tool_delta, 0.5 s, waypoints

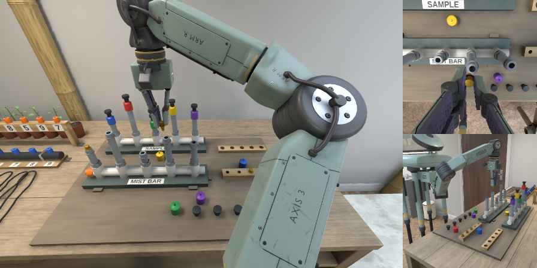R -110 231 399, 0 100 0, 100 0 2, 10. Base. Head 0 35. Camera 489, 0 58 82, 100 0 0

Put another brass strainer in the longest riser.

R499367481501500501498 B500500500 E501500
